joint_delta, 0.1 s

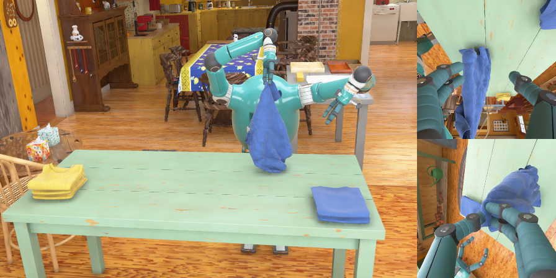R joints 161 41 -69 85 94 -107 -117, 488 28 1190, 59 0 -81, -78 -27 -57, 0, tips 0 -5 142, 12 7 144, -12 6 144. L joints 132 82 -77 68 -46 98 20, 567 284 1048, -1 -55 -83, 100 -8 4, 69, tips 0 44 145, 12 -43 147, -12 -43 147. Torso joints 325. Base. Camera 2433 52 1661, -92 -15 -35, -14 99 -4

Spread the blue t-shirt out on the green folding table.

R521521504492470494490500t500514493i500487494m500487494 L495507505513519488513501t500500500i500500500m500500500
